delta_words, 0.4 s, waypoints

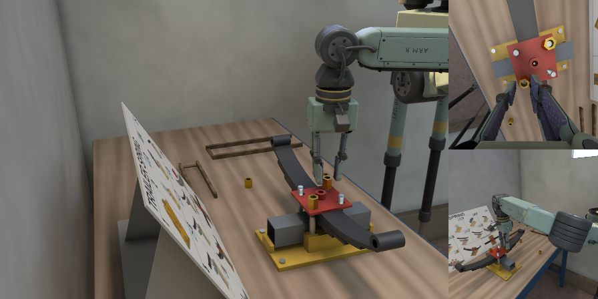R 194 377 769, 0 100 -1, -100 0 0, 27. Base. Camera 515, -1 39 92, 100 3 0

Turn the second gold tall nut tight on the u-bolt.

R left 4 near 1 ccw 43 B500500500
